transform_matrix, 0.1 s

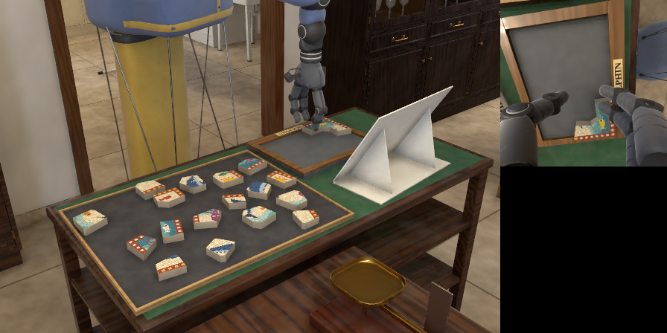R 694 -202 84, -1 0 -100, -87 48 1, 51, tips 0 -37 177, 15 36 178, -15 36 178. Camera 1422 -1536 710, -51 73 -46, 82 57 -2
matrix: -0.484 -0.875 -0.007 0.694 -0.875 0.484 0.000 -0.202 0.003 0.006 -1.000 0.084; gripper: 0.051; thumb: 0.000 -0.037 0.177; index: 0.015 0.036 0.178; middle: -0.015 0.036 0.178

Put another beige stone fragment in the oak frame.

matrix: -0.623 -0.782 -0.002 0.715 -0.782 0.623 -0.003 -0.260 0.004 -0.001 -1.000 0.084; gripper: 0.052; thumb: 0.000 -0.038 0.177; middle: -0.015 0.037 0.178
